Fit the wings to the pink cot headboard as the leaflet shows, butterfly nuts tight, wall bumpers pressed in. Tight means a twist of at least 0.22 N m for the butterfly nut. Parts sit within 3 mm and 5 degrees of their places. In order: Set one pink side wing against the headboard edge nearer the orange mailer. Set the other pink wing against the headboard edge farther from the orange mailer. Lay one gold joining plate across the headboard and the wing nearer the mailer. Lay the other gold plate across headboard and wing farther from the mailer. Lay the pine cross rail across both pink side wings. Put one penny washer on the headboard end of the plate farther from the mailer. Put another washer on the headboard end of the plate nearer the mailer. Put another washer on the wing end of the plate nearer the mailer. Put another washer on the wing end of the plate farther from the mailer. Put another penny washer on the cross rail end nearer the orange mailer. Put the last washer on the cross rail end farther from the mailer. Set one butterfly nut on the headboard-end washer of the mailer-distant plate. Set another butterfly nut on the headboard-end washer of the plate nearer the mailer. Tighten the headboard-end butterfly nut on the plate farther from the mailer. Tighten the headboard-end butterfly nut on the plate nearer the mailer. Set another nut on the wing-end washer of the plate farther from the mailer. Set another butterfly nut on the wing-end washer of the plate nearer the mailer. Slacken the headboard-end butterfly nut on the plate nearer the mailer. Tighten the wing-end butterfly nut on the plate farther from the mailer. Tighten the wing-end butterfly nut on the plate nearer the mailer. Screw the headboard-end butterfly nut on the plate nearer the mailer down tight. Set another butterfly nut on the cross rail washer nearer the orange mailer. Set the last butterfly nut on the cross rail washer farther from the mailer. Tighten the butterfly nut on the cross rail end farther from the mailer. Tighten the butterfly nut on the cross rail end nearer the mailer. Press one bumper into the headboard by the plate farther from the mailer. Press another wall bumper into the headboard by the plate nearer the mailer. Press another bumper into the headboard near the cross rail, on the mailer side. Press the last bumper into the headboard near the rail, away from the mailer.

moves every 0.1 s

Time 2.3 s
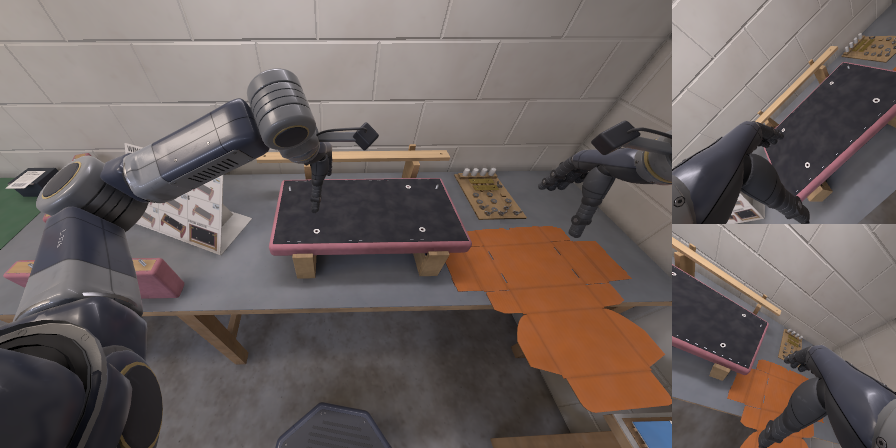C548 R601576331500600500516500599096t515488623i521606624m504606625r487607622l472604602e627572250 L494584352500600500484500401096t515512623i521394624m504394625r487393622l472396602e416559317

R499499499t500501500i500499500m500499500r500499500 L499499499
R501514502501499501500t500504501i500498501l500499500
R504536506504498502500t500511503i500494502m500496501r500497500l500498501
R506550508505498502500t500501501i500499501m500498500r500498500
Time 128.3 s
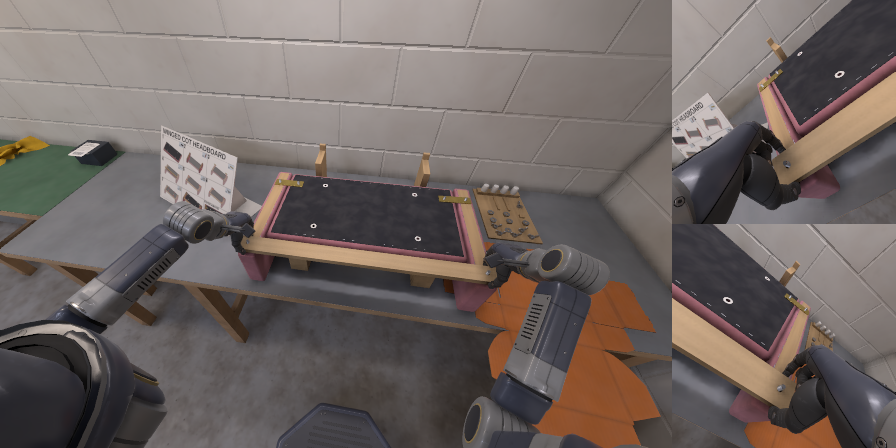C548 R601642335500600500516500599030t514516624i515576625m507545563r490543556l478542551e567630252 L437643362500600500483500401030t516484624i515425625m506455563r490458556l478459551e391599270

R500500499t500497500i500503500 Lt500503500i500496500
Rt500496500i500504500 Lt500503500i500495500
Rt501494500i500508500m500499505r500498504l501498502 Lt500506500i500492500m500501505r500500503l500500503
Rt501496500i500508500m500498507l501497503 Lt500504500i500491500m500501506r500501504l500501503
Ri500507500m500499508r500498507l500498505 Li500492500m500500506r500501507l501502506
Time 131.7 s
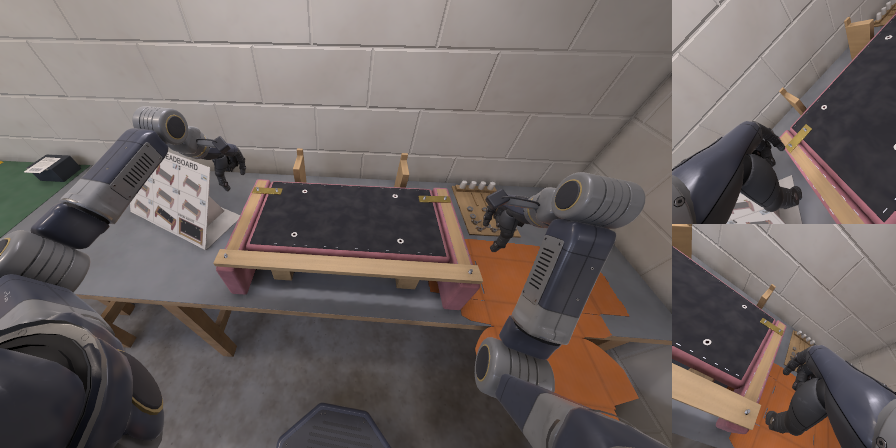C548 R590608342500600500516500599039t515510624i515584625m507543574r490540566l479539559e576619274 L431609392500600500468500405038t515489624i515416625m506457574r490460566l479461560e395575298

L501499499 B532494449
B536493442
B539493436
B541492431
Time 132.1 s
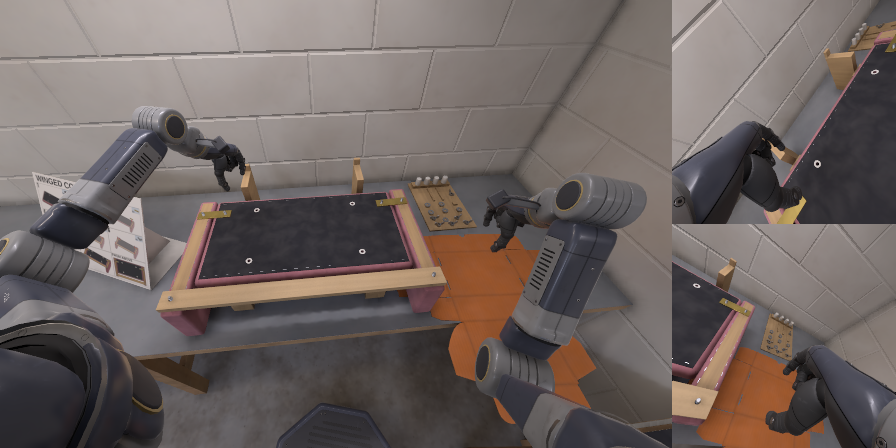C548 R590608341500600500516500599039t515510624i515584625m507543574r490540566l479539559e576619273 L431609392500600500468500405038t515489624i515416625m506457574r490460566l479461560e395575297

B544491427
B546491424
B547491422
B548491421
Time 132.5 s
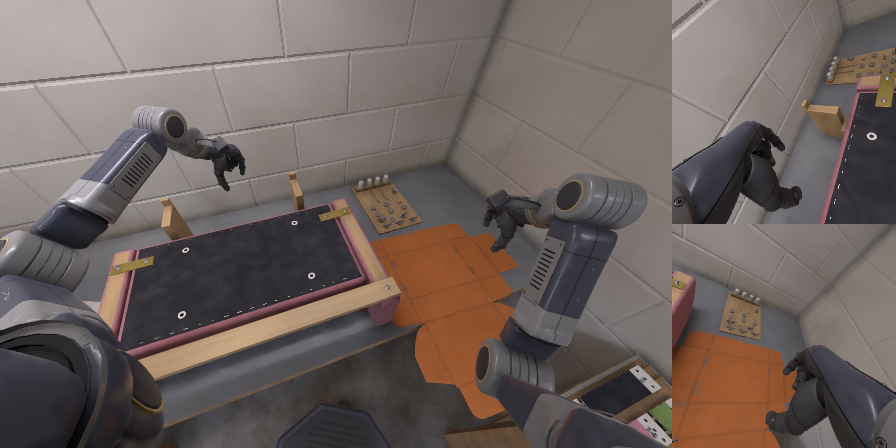C549 R590608341500600500516500599039t515510624i515584625m507543574r490540566l479539559e576619273 L431609392500600500467500405038t515489624i515416625m506457574r490460566l479461560e395575296

B548491421
B546491423
B544491426
B543491430
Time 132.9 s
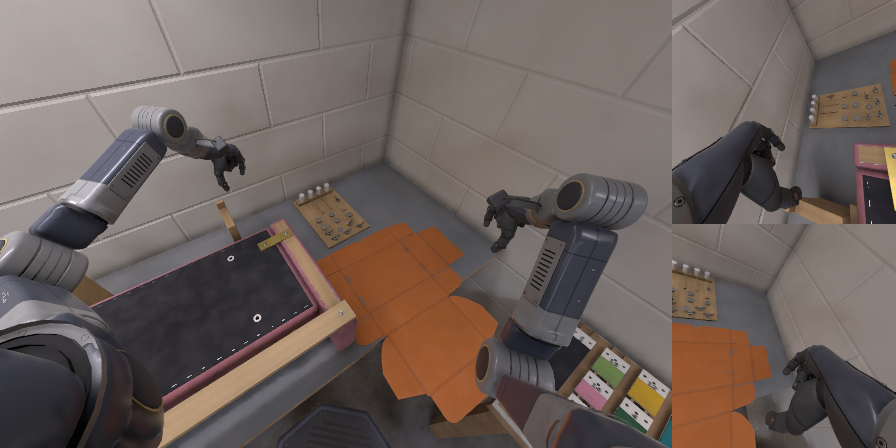C549 R590608340500600500516500599039t515510624i515584625m507543574r490540566l479539559e573619272 L431609391500600500467500405038t515489624i515416625m506457574r490460566l479461560e392575290

B540492434
B536493439
B532495446
L500498497 B528496454
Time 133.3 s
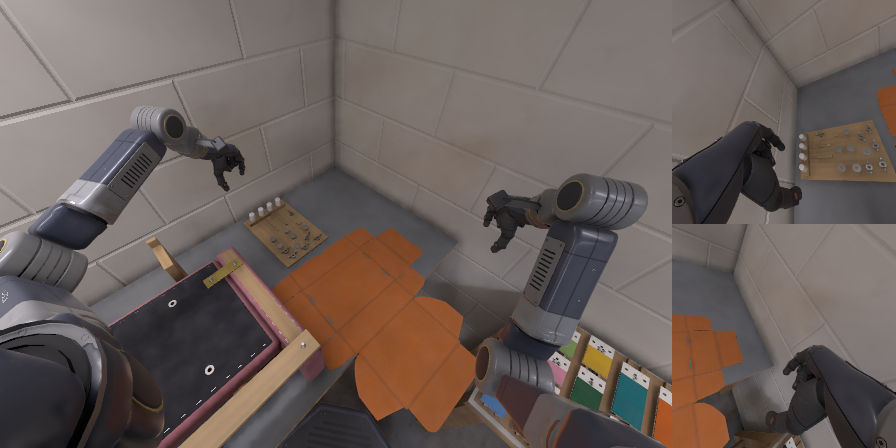C549 R589608340499600500516500599039t515510624i515584625m507543574r490540566l479539559e573619272 L430609391500600500467499405038t515489624i515416625m506457574r490460566l479461560e392575292

B524496462
B518497470
B513498479
B507499488
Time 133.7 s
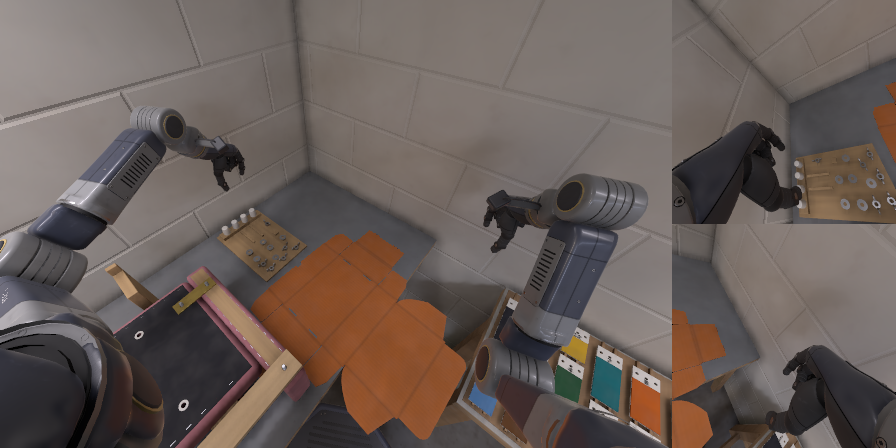C549 R589608340499600500516500599039t515510624i515584625m507543574r490540566l479539559e574619272 L430608391500600500468500405038t515489624i515416625m506457574r490460566l479461560e393575294

hold
hold
hold
hold
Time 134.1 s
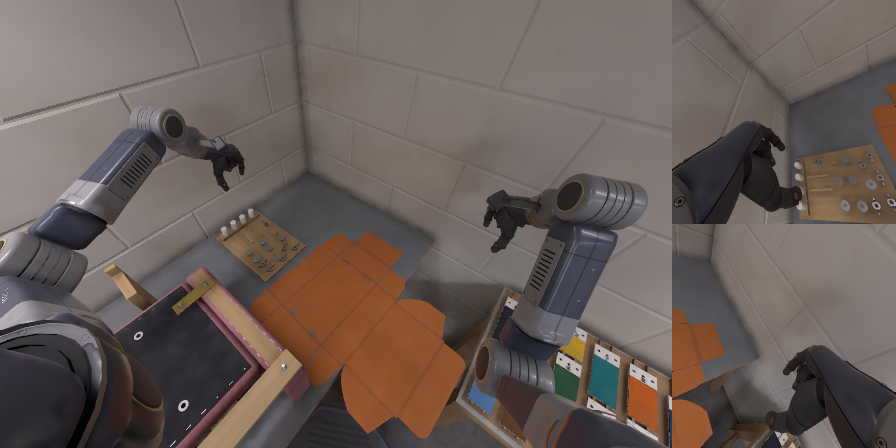C548 R590608341500600500516500599039t515510624i515584625m507543574r490540566l479539559e575619273 L430608392500600500468500405038t515489624i515416625m506457574r490460566l479461560e394575297

hold
hold
hold
hold
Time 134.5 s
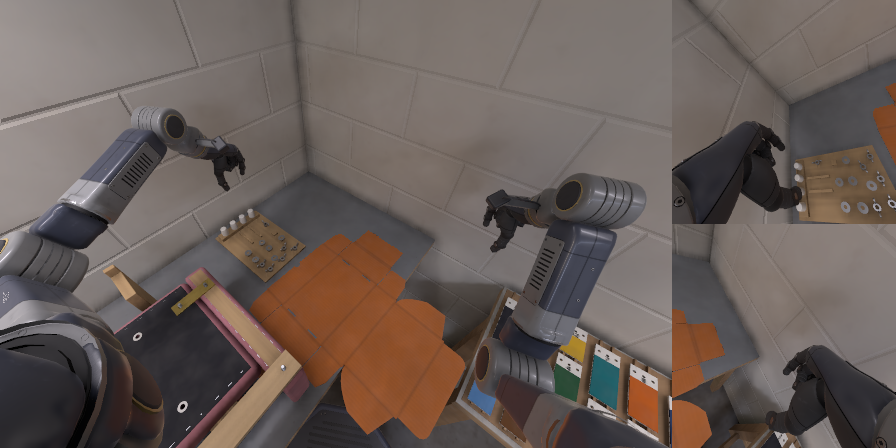C549 R589608341500600500516500599039t515510624i515584625m507543574r490540566l479539559e575619273 L430609392500600500467500405038t515489624i515416625m506457574r490460566l479461560e394575296

hold
hold
hold
Lt500505501i499495501
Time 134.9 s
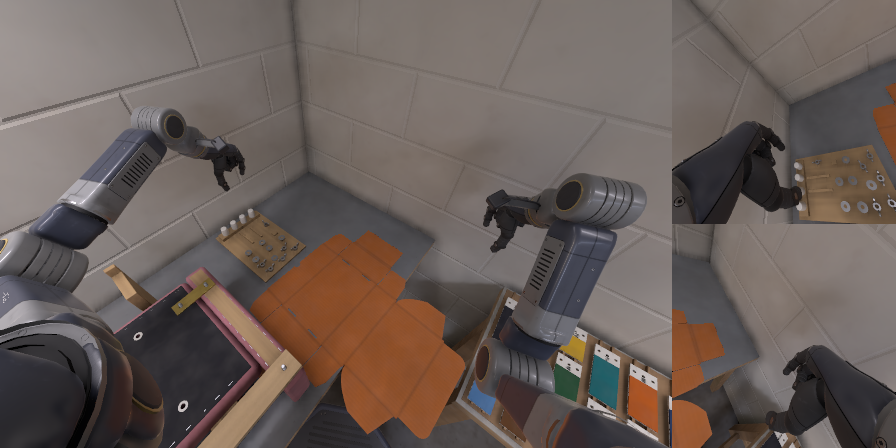C549 R590608341500600500516500599039t515510624i515584625m507543574r490540566l479539559e575619273 L430608392500600500468500405038t515489624i515416625m506457574r490460566l479461560e394575296

Lt500512501i499487501
Lt500518499i500482499
Lt501518498i501484498
hold
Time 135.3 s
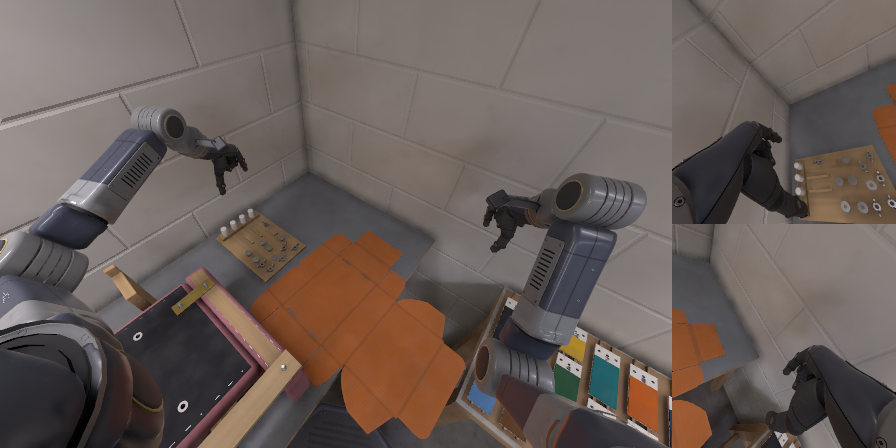C549 R590608341500600500516500599039t515510624i515584625m507543574r490540566l479539559e575619273 L430608392500600500468500405068t515509624i515396624m506457574r490460566l479461560e394575296

Lt500506499
hold
hold
L501511498t500498501i500502501
L502522498t500493502i500507502m500500499r500500499l500500499
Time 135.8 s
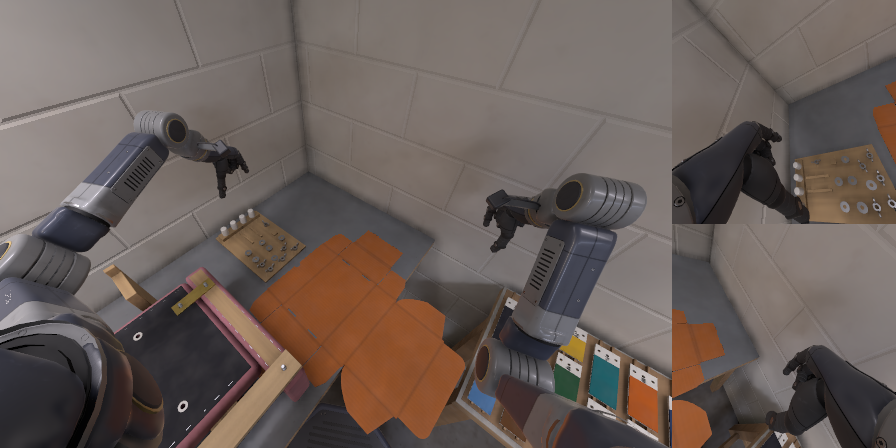C549 R590608341500600500516500599039t515510624i515584625m507543574r490540566l479539559e575619273 L431612392500600500468500405070t515511623i515397625m506457574r490460566l479461560e394576296

L502526498t500497501i499503501m500500501r500500501l500499500
L502525498t500495501i499505500
L502526498t500496500i500503500m500500501r500500501
L502526498500501500500t500496500i500504500e503511498
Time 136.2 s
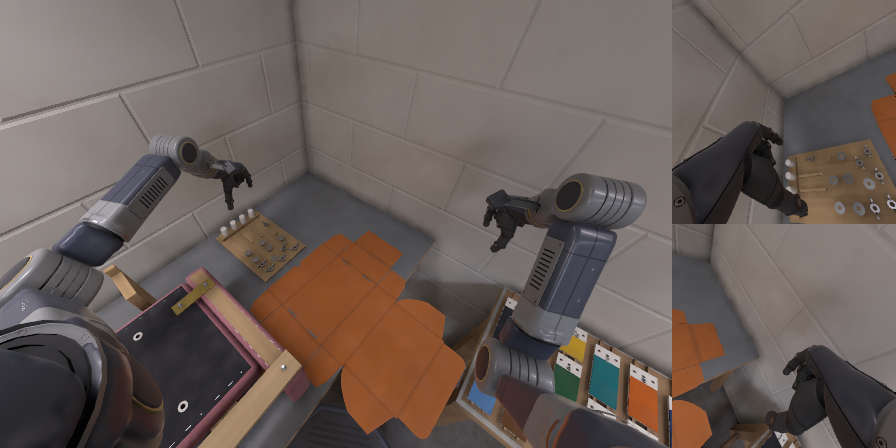C549 R590608341500600500516500599039t515510624i515584625m507543574r490540566l479539559e575619273 L431624391500600500467500405060t515505625i515404626m506457575r490460566l479460560e396583295

L502525498t500496500i500504500l500501500e503509498
L502524498t500496500i500504500
L502526498t500496500i500503500
L502526498t500495499i500503499
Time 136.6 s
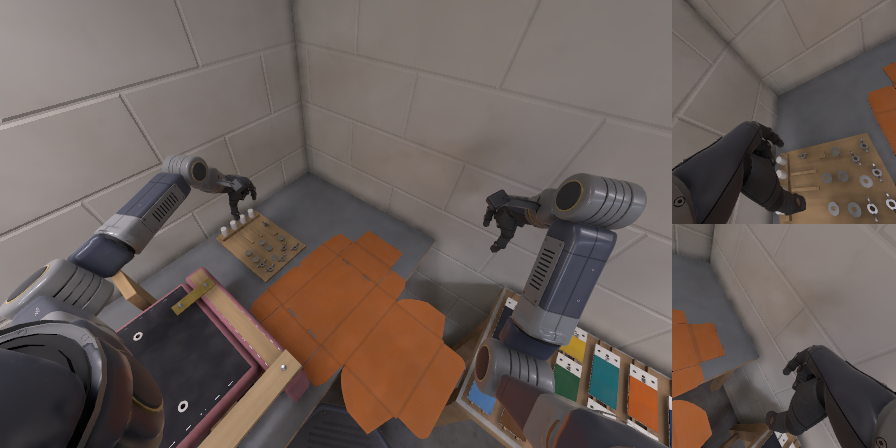C549 R590608341500600500516500599039t515510624i515584625m507543574r490540566l479539559e575619273 L432634391500600499467499406053t515500625i515408626m506457575r490460566l479461560e397588293

L502525498t500496500i500504498
L502525498t500496497i500504495
L502525498t500494493i500505493e505509499
L502525498t500493489i500504492e505508500
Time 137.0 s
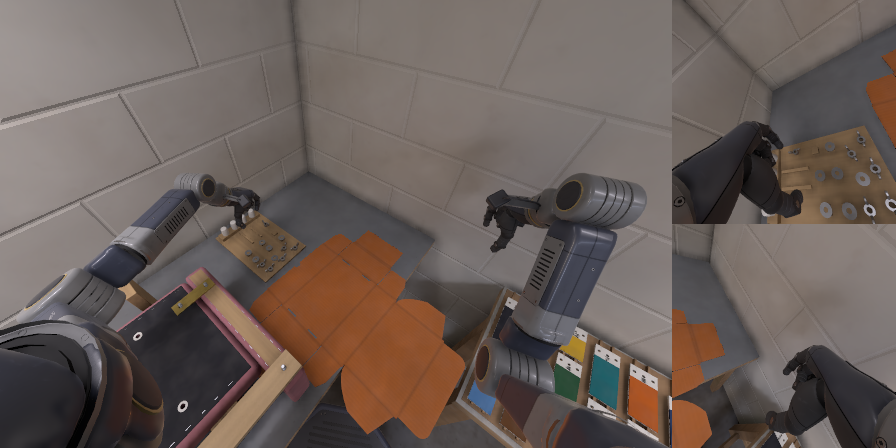C549 R590608341500600500516500599039t515510624i515584625m507543574r490540566l479539559e575619273 L432647391500600499467499406042t515492620i515415619m506457575r490460566l479461560e399593292

L502525498t500494490i500504492e507510500
L502525498501501500500t500495491i500504492e508510500
L502525498t501494492i501504492
L501525498t501495495i501504495
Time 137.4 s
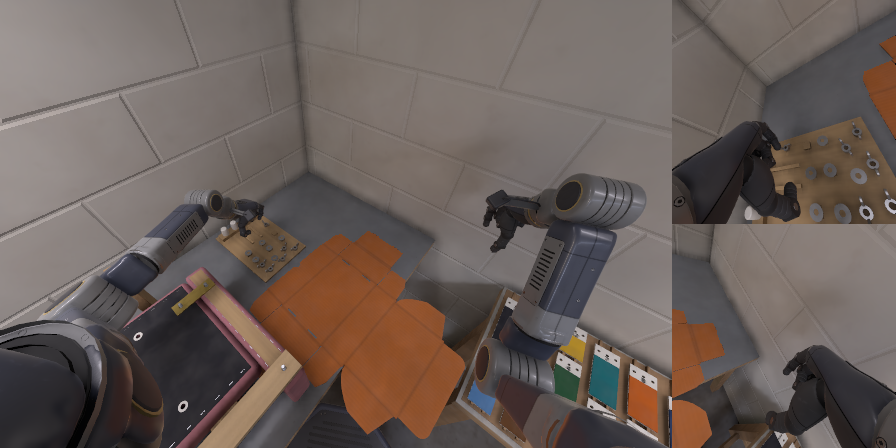C549 R590608341500600500516500599039t515510624i515584625m507543574r490540566l479539559e575619273 L433660390500600500466500406031t516485608i516421609m506457575r490460566l479461560e402598292

L501525498t501496497i501505497
L502525498t500495499i500505499
L502525498t500495500i500505500
L502523498t500496500i500505500
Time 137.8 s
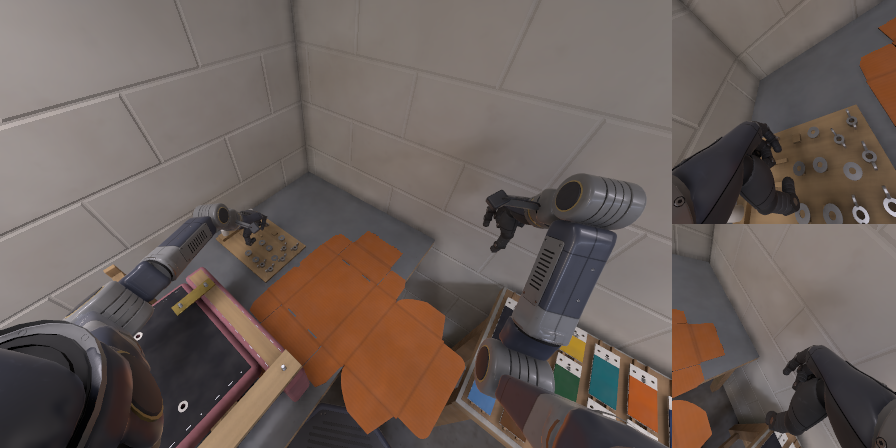C549 R590608341500600500516500599039t515510624i515584625m507543574r490540566l479539559e575619273 L434671390500600500466500406023t516479607i516427608m506457575r490460566l479461560e407603291

L502513499t500497500i500504500
hold
L500499499i500501500
Lt500501500i500501500
L500500498t501499499i501504499m500500499r500500498l500499499
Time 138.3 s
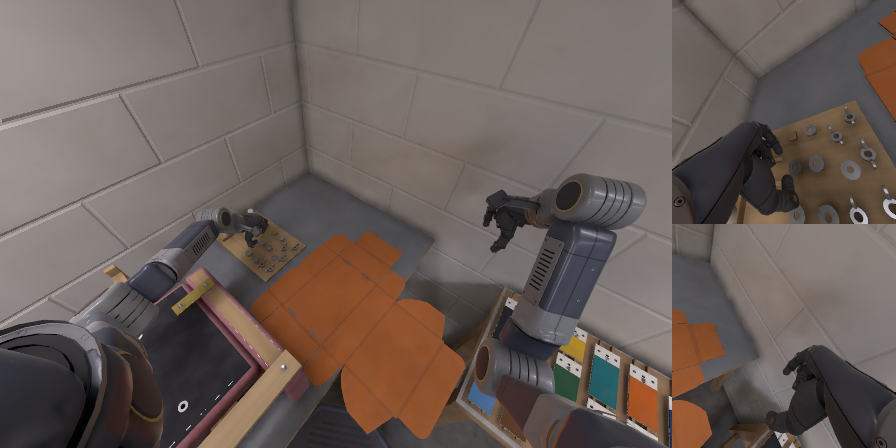C549 R590608341500600500516500599039t515510624i515584625m507543574r490540566l479539559e575619273 L434674390500600500466500406019t516477607i517430608m506457574r490460566l479461560e408604292

L500507499t500500499i500502500r500500499
L500515499t501499500i500499500m499500500l501500500
L501514499m500500501r500500501l500500501
L501510499
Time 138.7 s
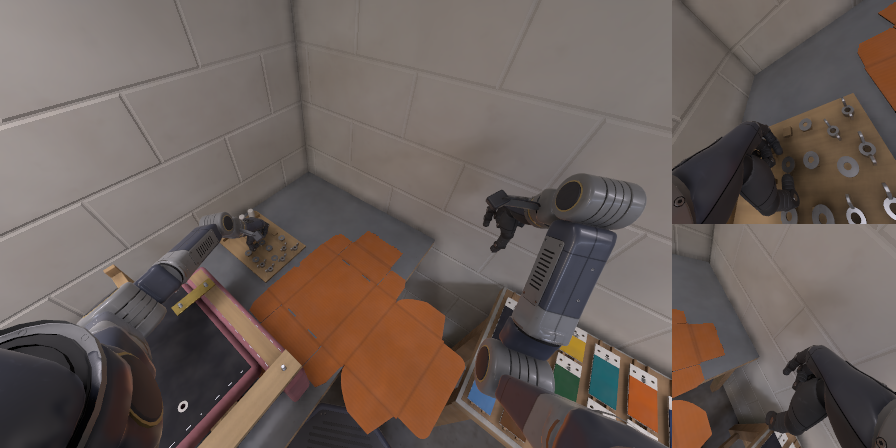C549 R590608341500600500516500599039t515510624i515584625m507543574r490540566l479539559e575619273 L434679390500600500466500406018t517476606i517430607m506457574r490460566l479461560e410606292

L501506499
L500503499
L500501499
hold
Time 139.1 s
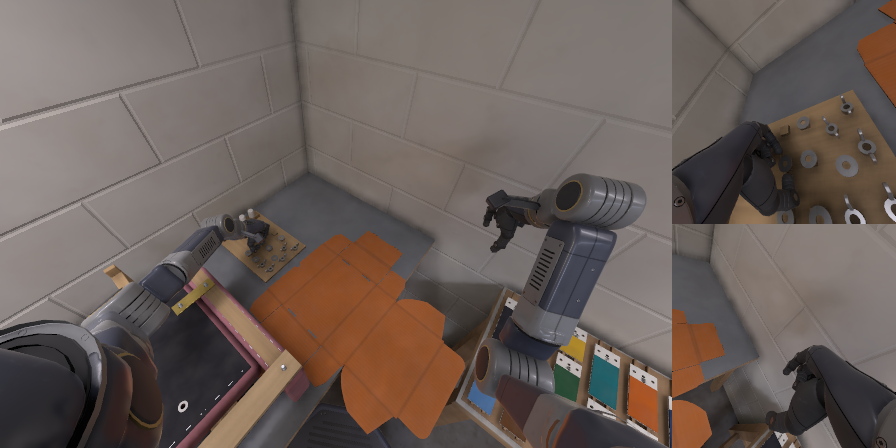C549 R590608341500600500516500599039t515510624i515584625m507543574r490540566l479539559e575619273 L434681390500600500466500406018t517476606i517430607m506457575r490460566l478461560e412606293

hold
Lt500496500i500504500
Lt500495500i500505500
hold
Li501505500
